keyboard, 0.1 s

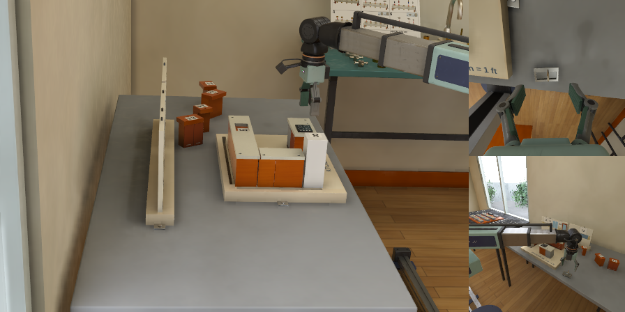R 248 666 2084, 0 100 0, -24 0 97, 78. Camera 717, 2 37 93, 100 -5 0

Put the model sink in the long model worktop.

> d1 f12
